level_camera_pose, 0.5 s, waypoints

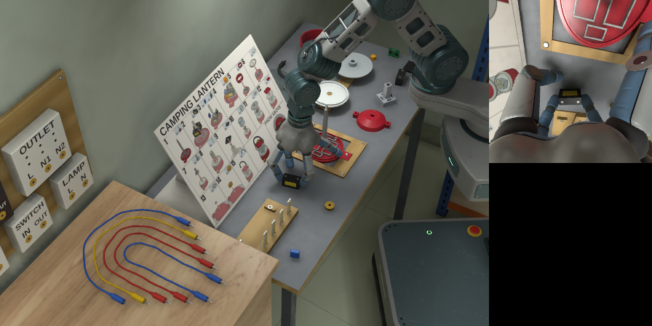R 94 1346 1235, -4 99 -10, 41 -8 -91, 53, tips 0 -30 157, 125 0 137, 0 42 158, -44 0 158. Base. Camera 1370, -2 73 68, 100 3 0
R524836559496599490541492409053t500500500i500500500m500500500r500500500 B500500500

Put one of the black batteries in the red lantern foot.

R526824560494599491521492403038m500493498r508500498
